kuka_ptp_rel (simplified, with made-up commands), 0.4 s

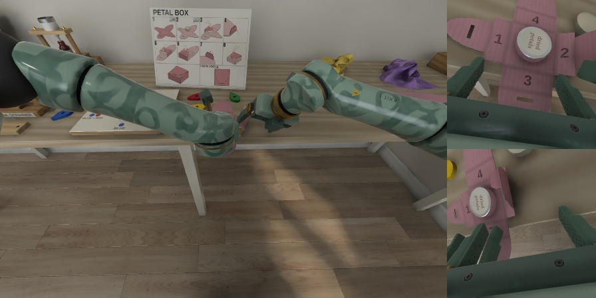R joints 99 41 -78 109 -139 82 51, 624 -110 56, 48 31 -82, 0 -94 -35, 100. L joints 125 10 -118 107 -157 85 89, 616 7 33, 75 -2 -66, 0 -100 3, 100. Torso joints 151. Base. Head -1 48. Camera 236 -2 379, 67 -1 -75, -2 -100 0

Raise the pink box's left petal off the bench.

R: PTP_REL {A1 -0.18, A2 0.09, A3 0.01, A4 -0.05, A5 0.04, A6 -0.19, A7 -0.05}
L: PTP_REL {A1 -0.07, A2 18.24, A3 4.75, A4 -1.27, A5 19.24, A6 -16.31, A7 -14.11}
